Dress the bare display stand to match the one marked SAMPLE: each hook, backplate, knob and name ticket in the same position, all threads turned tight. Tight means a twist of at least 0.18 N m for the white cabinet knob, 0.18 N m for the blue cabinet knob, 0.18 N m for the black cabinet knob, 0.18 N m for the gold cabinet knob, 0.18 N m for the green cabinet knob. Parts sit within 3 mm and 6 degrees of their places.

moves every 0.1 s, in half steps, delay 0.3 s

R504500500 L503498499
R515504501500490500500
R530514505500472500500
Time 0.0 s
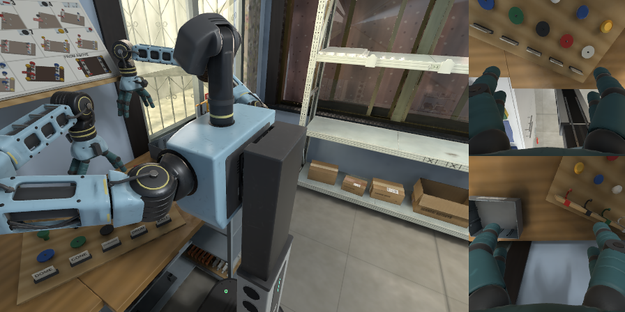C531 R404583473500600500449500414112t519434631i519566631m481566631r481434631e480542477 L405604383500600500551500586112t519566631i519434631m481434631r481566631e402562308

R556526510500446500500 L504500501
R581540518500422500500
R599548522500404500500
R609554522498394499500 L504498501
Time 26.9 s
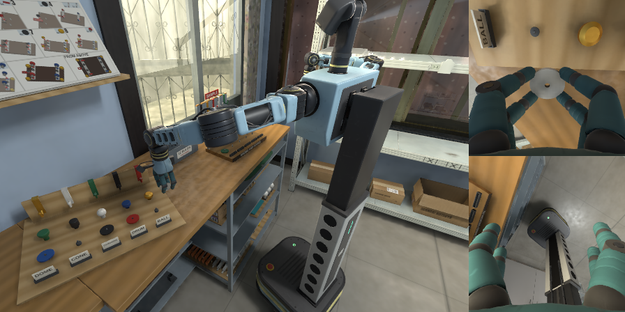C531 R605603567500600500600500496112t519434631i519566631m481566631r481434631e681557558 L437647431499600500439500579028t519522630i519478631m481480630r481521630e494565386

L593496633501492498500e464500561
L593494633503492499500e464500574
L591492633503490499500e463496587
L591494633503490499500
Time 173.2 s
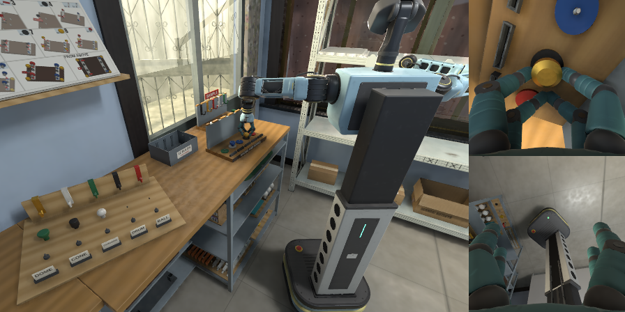C531 R716603545500600500574500433112t519434631i519566631m481566631r481434631e769557489 L525658573500600500405500531029t519522630i519477631m481495630r481505630e522570504

L509498476500642500500
L505498476500640500500
L498498476500642500500
L494498476500642500500
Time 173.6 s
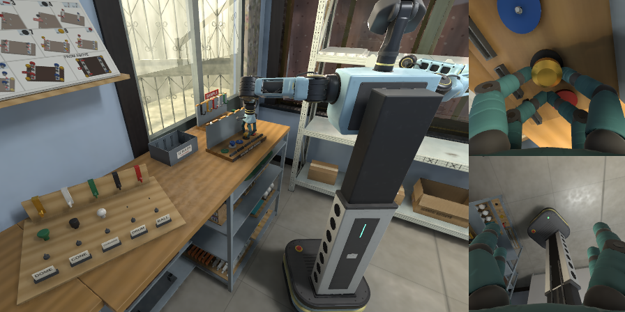C531 R716603545500600500574500433112t519434631i519566631m481566631r481434631e769557489 L528658571500600500464500593029t519522630i519477631m481495630r481505630e521569502

L489498479500642500500
L486498482501640498500e494492487
L482498485501640498500
L478498490500642500500
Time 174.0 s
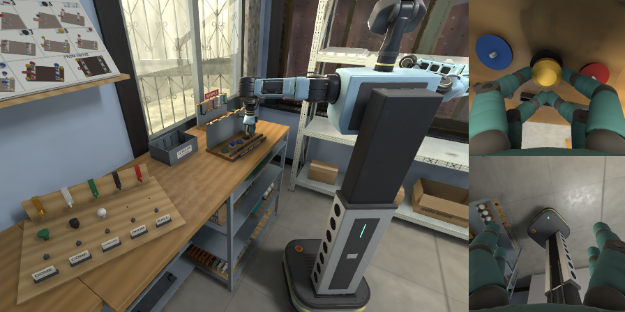C531 R716603545500600500574500433112t519434631i519566631m481566631r481434631e769557489 L527658566500600500549501587029t519522630i519477631m481495630r481505630e520569498

L478498496500642500500
L477498500500642500500
L479498505501634498500
L487498506501594498500
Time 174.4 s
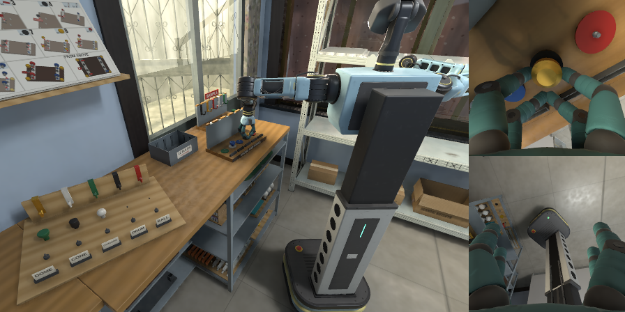C531 R716603545500600500574500433112t519434631i519566631m481566631r481434631e769557489 L524658564500600500598500517029t519522630i519477631m481495630r481505630e519568496

hold
L499498502502514501500
L502498501
hold
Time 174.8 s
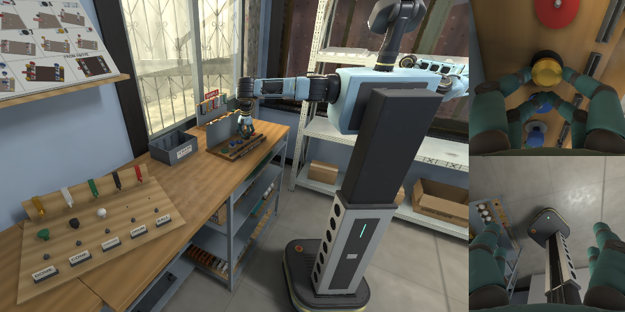C531 R716603545500600500574500433112t519434631i519566631m481566631r481434631e769557489 L521658564500600499586499449029t519522630i519477631m481495630r481505630e519569496

Lt499480493i500531486m500526482r500473482
L502498501500502500500t500493498i500511497m500510495r500490495
L502498501500504500500t500501500i500499500m500499500r500501500
Lt500503500i500497500m500497500r500503500
Lt500505500i500495500m500495500r500505500
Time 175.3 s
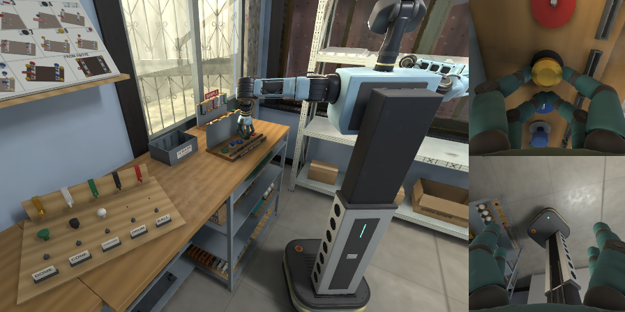C531 R716603545500600500574500433112t519434631i519566631m481566631r481434631e769557490 L520658564500600500585500447029t519522630i519477631m481495630r481505630e519569496

Lt499510500i500490500m500480500r500520500
L501496496i500492500m500480501
L501478496t499502500i500498500r500516500
L499458497t500496500i500503500r500508500
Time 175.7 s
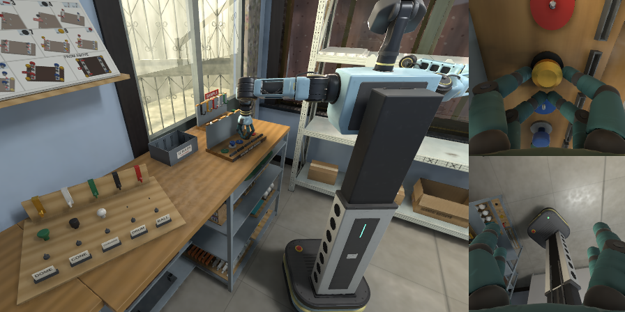C531 R716603545500600500574500433112t519434631i519566631m481566631r481434631e769557489 L521658565500600500584500445036t520526630i519474631m481492630r481508630e519569496

L499428497500494500500
L497410497500486500500m500498500
L488406491500456500500
L480416486498426499500
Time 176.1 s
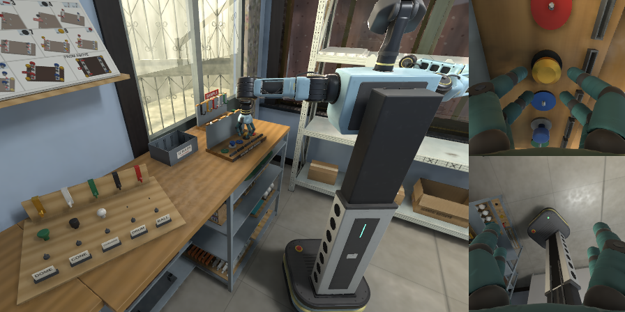C531 R716603545500600500574500433112t519434631i519566631m481566631r481434631e769557489 L521655565500600500584500445047t519532631i519469631m481473631r481527631e518568495

L474432484498406499500
L472448483498398499500
L472458483500396500500
L472462483500396500500
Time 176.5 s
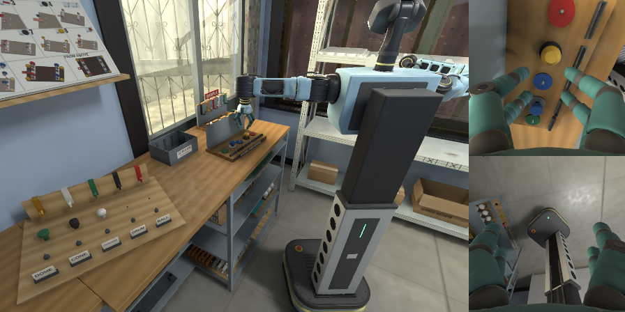C531 R716603545500600500574500433112t519434631i519566631m481566631r481434631e769557489 L519639564500600500594501466042t519529631i519471631m481472631r481528631e517565489

L472464483500396500500
L472464483500396500500
L472464483500396500500
L472462483500396500500
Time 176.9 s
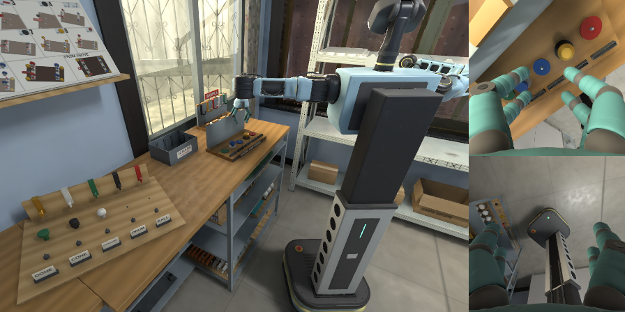C531 R716603545500600500574500433112t519434631i519566631m481566631r481434631e769557489 L513630561500600500596500529042t519529631i519471631m481472631r481528631e516563485

L474464484498400499500
L476466485498404499500
L480472486500420500500
L485478490499438502500
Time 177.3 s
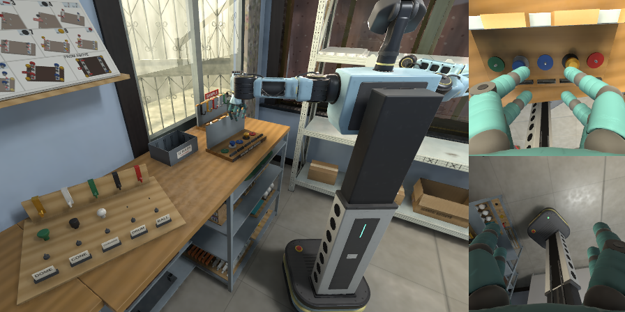C531 R716603545500600500574500433112t519434631i519566631m481566631r481434631e769557489 L508624558500600501558499582042t519529631i519471631m481472631r481528631e515563482

L492486493499464502500
hold
hold
hold
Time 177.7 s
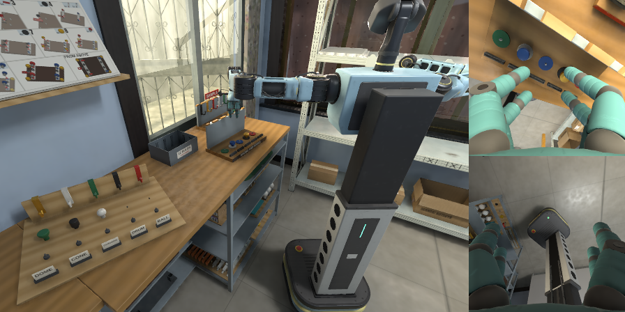C531 R716603545500600500574500433112t519434631i519566631m481566631r481434631e769557489 L504619556500600500509500600042t519529631i519471631m481472631r481528631e515562480

hold
B499504503
B497510508
B494518513
L491502495 B491525518
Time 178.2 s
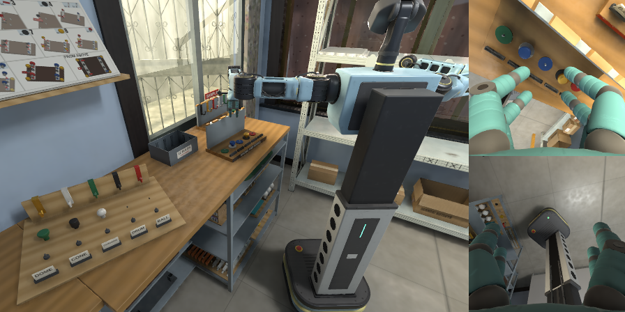C531 R716603545500600500574500433112t519434631i519566631m481566631r481434631e769557489 L504618556500600500502500600042t519529631i519471631m481472631r481528631e515562480

B489532523
B487538528
B485544532
B482549536
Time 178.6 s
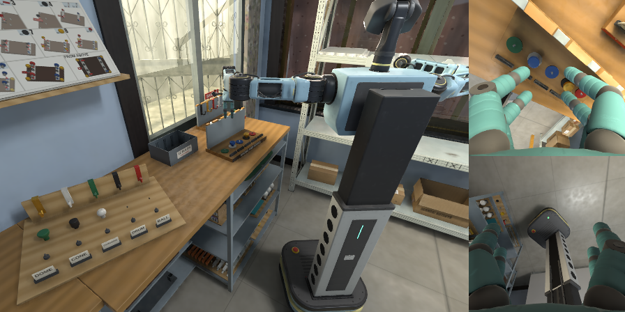C531 R707604545499600500576500435112t519434631i519566631m481566631r481434631e760557491 L494618549499600500499500600042t519529631i519471631m481472631r481528631e507562473

B481553540
B479556542
B478559544
B477562546
